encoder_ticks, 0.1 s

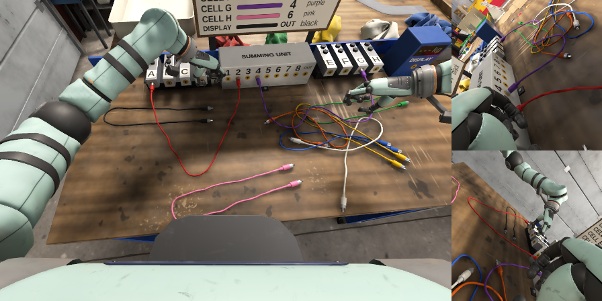R joints 17 65 1 101 139 -90 -31, 430 -322 143, 8 28 -96, 28 91 30, 13, tips 14 21 90, 14 58 92, 5 36 62. L joints 62 30 -39 74 101 -85 -8, 564 48 92, 0 0 -100, -28 96 0, 13, tips 14 -21 90, 14 -58 91, 5 -36 62. Torso joints 271. Base. Head 0 57. Camera 111 -1 528, 46 0 -89, 0 -100 0
2242,2784,2055,3192,3632,1026,1691,13,14,21,90,14,58,92,5,36,62,2757,2385,1602,2894,3194,1083,1955,13,14,-21,90,14,-58,91,5,-36,62,271,0,0,2048,2049,2700

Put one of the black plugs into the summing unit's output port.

2242,2785,2056,3193,3632,1026,1691,13,14,21,90,14,58,92,5,36,62,2757,2385,1603,2895,3195,1083,1955,13,14,-21,90,14,-58,91,5,-36,62,271,0,0,2120,2049,2699
